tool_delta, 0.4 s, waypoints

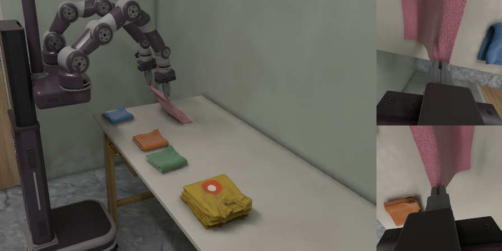R -88 695 1871, 10 99 6, 88 -12 46, 3. L -196 697 2070, 10 99 5, -88 11 -46, 4. Base. Camera 1648, 1 42 91, 100 -3 0

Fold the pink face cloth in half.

R486479456502499499498 L514526456499500498501
